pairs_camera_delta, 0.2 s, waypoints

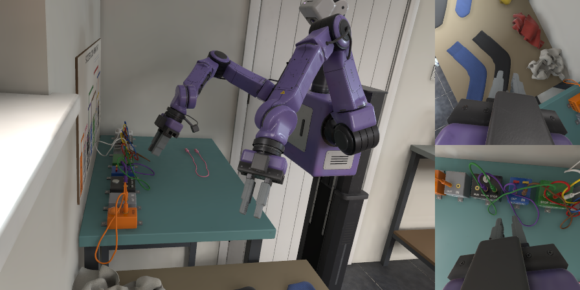R -212 17 1220, -51 86 3, -51 -33 80, 21. L 71 138 758, -29 93 -23, -92 -20 33, 20. Base. Camera 1349, 11 -95 -31

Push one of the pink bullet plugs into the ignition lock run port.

R: position x=+26 y=-27 z=+54 rotation rx=+10.8 ry=-11.3 rz=-16.9 | L: position x=+0 y=+0 z=+0 | base forward=+0 left=+0 turn_left=+0.0
